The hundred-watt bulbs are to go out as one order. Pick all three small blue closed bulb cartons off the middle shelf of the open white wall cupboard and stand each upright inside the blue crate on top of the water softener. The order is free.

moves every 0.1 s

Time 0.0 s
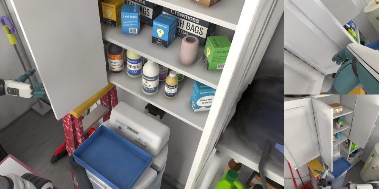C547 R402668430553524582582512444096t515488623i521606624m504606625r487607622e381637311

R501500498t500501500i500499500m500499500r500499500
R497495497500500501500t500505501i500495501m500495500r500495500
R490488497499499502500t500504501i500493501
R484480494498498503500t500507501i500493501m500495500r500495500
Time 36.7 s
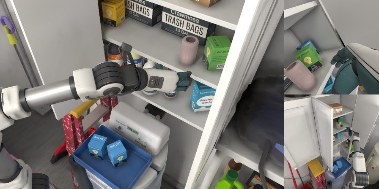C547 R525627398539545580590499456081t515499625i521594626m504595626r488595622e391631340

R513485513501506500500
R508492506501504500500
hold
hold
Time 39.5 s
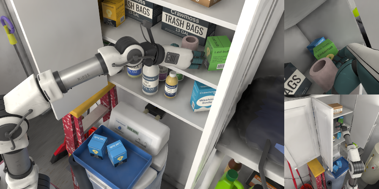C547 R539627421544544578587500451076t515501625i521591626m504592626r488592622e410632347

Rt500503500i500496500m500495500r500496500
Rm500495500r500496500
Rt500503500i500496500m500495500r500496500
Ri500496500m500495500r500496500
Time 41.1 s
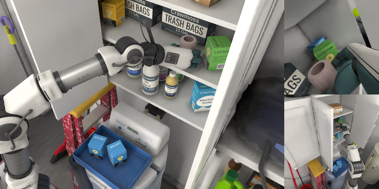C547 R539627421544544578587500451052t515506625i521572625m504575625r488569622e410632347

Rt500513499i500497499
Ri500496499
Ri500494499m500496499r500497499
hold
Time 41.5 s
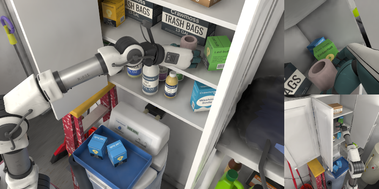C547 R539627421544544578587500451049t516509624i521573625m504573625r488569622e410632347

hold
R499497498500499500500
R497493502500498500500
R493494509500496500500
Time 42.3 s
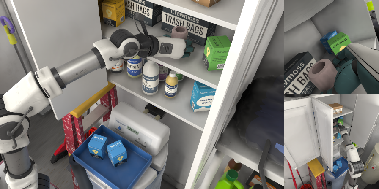C547 R531624433535544583592499461049t516508624i521572625m504572625r487569622e410632348

R489501529501491501500
R491501528500493500500
R492502525500494500500
R495503518500495500500
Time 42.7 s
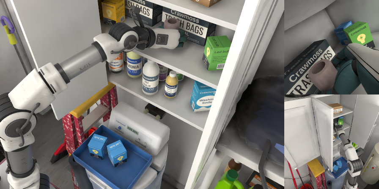C547 R526625446525544586596500472049t516508624i521572625m504572625r487569622e414633350

R497505512500496500500
R499507505
R500507500
hold
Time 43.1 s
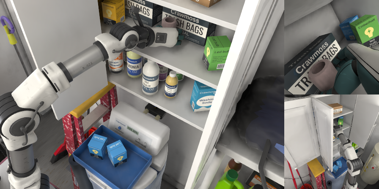C547 R525627451523544587597500475049t516508624i521572625m504572625r487569622e415633351

R501503496
hold
Rt498511499
Rt499508500i500496500m500498500r500498499
Rt500503500i500499500m500499500r500499500
Rt500499500i500501500m500501500r500501500
Rt500497500i500503500m500503500r500504500
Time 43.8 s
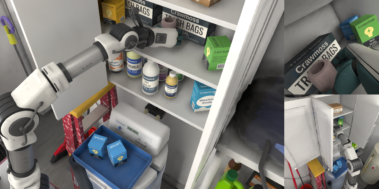C547 R525627451523544587597500475051t516507624i521572626m505573625r488569622e415633351

Rt500495500i500505500m500505500r500506500
Rt499493500i500515500m500514500r500514500
Rt499498500i500513500r500514500
Rt499503500r500512500
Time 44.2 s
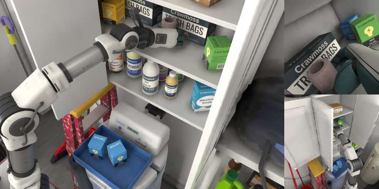C547 R525628451522544587597500475069t515501624i521585626m505585625r487582622e415633351

Rt500505500
Rt500504500
hold
hold
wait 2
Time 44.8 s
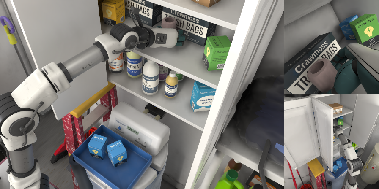C547 R525628451522544587597500475067t515506624i521588626m505587625r487588622e415633351

R501500496
hold
hold
hold
R499499491t500488500i500512500m499512500r500512500
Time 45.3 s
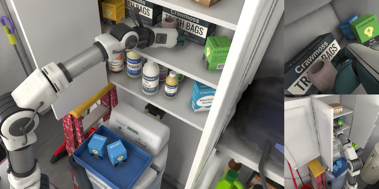C547 R525627451522544587597500475067t515505624i521588626m504588625r487588622e415633351

R497498485t500484499i500516499m499517500r500515500
R495498478
R495499473r500507499
R497497465i500502500
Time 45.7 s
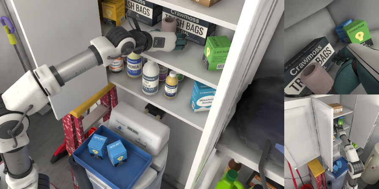C547 R523626442523544587597500475096t515490623i521603625m504604625r487604622e409632348

R501496460499501501500
R507494455498502502500
R512493452497502502500
R518493451497502502500
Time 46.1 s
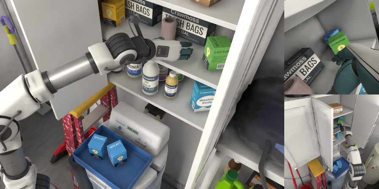C547 R526623424524547585596501473096t515490623i521604625m504604625r487605621e405632345

R521493452497501503500
R524494456497500503500
R527494460
R530497471499498500500
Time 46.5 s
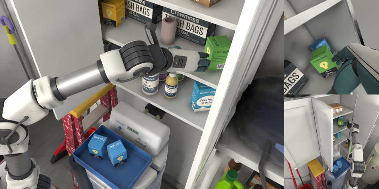C547 R537620407523551583596503472096t515490623i521604625m504604625r487605621e412632344

R532499481499496500500
R533501490500495500500
R529502497501495499500
R523502501501497499500e529509501
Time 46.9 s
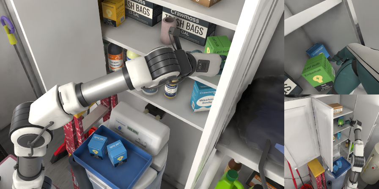C547 R550620404517551584598502479096t515490623i521604625m504604625r487605621e428636344

R518502503501498499500
R511502501
R504502499
hold
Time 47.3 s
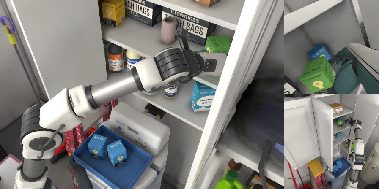C547 R554620405516550585598501481096t515490623i521604625m504604625r487605621e434638344

R500501497500500500500
R502502498
R509502499500499500500
R516503502500498499500
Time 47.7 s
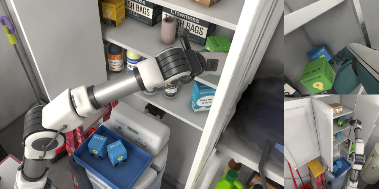C547 R556620406515551585598501482096t515490623i521604625m504604625r487605621e436638344

R518504509501498499500
R515503516
R509501518
R507501516500500500500
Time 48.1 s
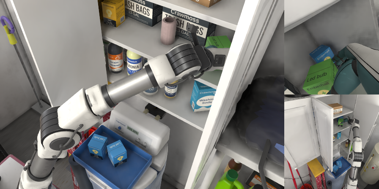C547 R561621413514550586599501483096t515490623i521604625m504604625r487605621e444642347

R506501513
R506502510
R503502504
R501501500
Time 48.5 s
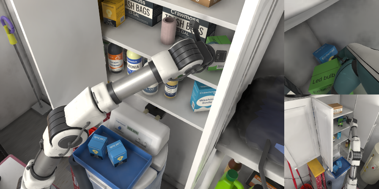C547 R563621418514550585599501483096t515490623i521604625m504604625r487605621e448644349

hold
hold
Rt500509501i500495501m500495500r500494500
hold
Ri500495500m500495500r500494500
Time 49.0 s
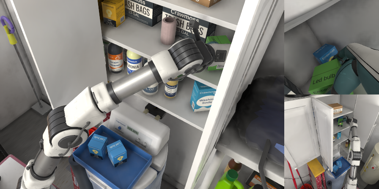C547 R563621418514550585599501483088t515497624i521600626m504601625r487600621e448644350

Rt500505500i500496500m500495500r500494500
Rt500505500i500496500m500495500r500494500
Rt500506500i500496500m500495500r500494500
Rt500506500i500496500m500495500r500494500
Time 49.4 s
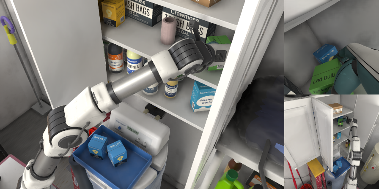C547 R563621418514550585599501483077t515503624i521595626m504595625r487593621e448644349

Rt500505500i500496500m500495500r500494500
Rt499500500i500496500m500495500r500499500
Ri500501500m500495500
Rm500495500
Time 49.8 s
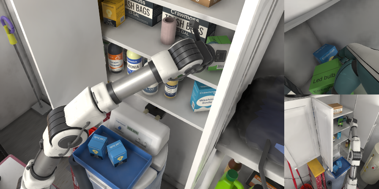C547 R563621418514550585599501483071t515503624i521591626m504589625r487591621e448644349

Rt500501500m500495500
Rm501500500
Rt500506500i500498500m501500500r500499500
Rt500511500i500495500m500499499r500498500
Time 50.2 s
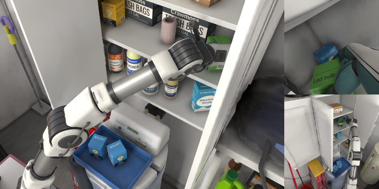C547 R563621418514550585599501483070t515504624i521592626m504587625r487591621e448644349

Rt501513500i500494500m500496499
Rr500497500
Rt500512500i500495500m500493500
Rt499512500r500496500
Rt499513500m500493500
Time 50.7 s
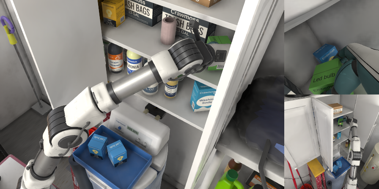C547 R563621418514550585599500483065t516506624i521587625m504586625r487589621e448644349

Ri500499501
R500500497
R498496497
R495493496
R485494496
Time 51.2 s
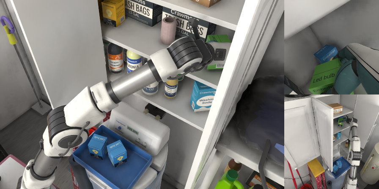C547 R562619417514550585599501483066t515506625i521588626m504586625r487589621e448644350

R475496495500499500500
R465497496
R459499499500498500500
R454500504
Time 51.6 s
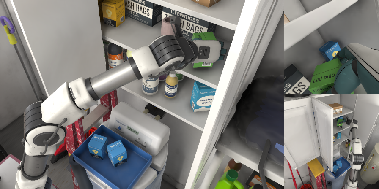C547 R548618417513550586599500485066t515506625i521588626m504586625r487589621e432637347

R452500509500498500500
R451500513
R454501516499498501500
R455501520499497501500
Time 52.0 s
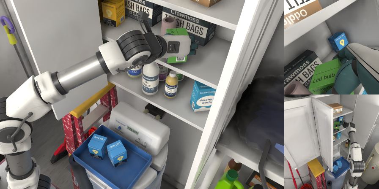C547 R526617424511550586599500487066t515506625i521588626m504586625r487589621e412632346

R458501523
R461502526500498500500
R464503528500497500500t498513499i500497499r501497500
R468503528
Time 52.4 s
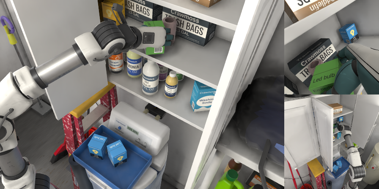C547 R508618436508550586600500491066t515506625i521587626m504586625r487589621e401631345

R474503525500498501500
R480502524
R487503521
R492505518
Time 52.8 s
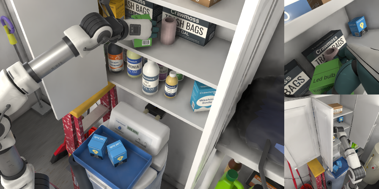C547 R499618448507550586600501492065t515506624i521586625m504586625r488589621e399631345

R495506513
R498507505
R500508499
R501506496
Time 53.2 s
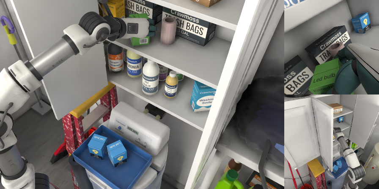C547 R497621452506550586600501492065t515506624i521586625m504586625r488589621e399631346

hold
R501502497
hold
Rt499510500i500500501m500495500r500498500
Rt500503500i500500501m500498500r500499500
Rt500499500i500501500m500501500r500501500
Rt500497500i500502499m500503500r500503500
Rt499496500i500505499m500505500r500506500
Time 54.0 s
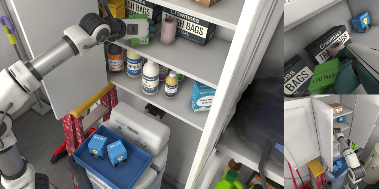C547 R497621452506550586600501492070t515503624i521588625m504588625r488591621e399631346

Rt500487500i500514500m500514500r500510500
Rt500490500i500511500m500512500
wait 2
Rt500501500
hold
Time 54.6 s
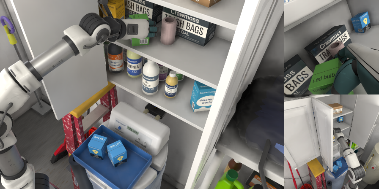C547 R497621452506550586600501492092t515493624i521600625m504601625r488600621e399631346

hold
R501500490t500511500i500486501m500488500r500487500
R501499483t500512500
R501499476t500511500i500488500m500489500r500487500
